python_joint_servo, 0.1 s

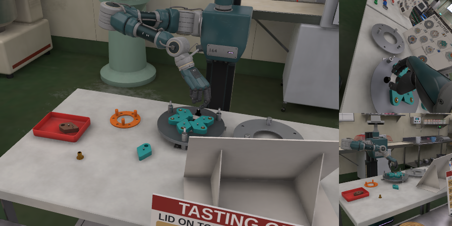R joints 107 49 -108 128 82 -45 23, 421 -14 90, 0 0 -100, 49 87 0, 27, tips 15 26 125, 24 68 126, 6 68 126, -10 40 66, -21 39 60. Torso joints 630. Base. Camera 1509 176 718, -82 -23 -52, -28 96 2
arm.servo_j([1.872, 0.860, -1.888, 2.237, 1.430, -0.779, 0.401])
arm.gripper.move(0.027)
arm.move_thumb(0.015, 0.026, 0.125)
arm.move_index(0.024, 0.068, 0.126)
arm.move_middle(0.006, 0.068, 0.126)
arm.move_ring(-0.010, 0.040, 0.066)
arm.move_little(-0.021, 0.039, 0.060)
torso.move(0.630)
base.move(0.000, 0.000, 0.000)

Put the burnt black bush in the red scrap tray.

arm.servo_j([1.867, 0.860, -1.889, 2.244, 1.418, -0.778, 0.412])
arm.move_thumb(0.016, 0.026, 0.124)
arm.move_index(0.023, 0.068, 0.126)
arm.move_ring(-0.010, 0.040, 0.067)
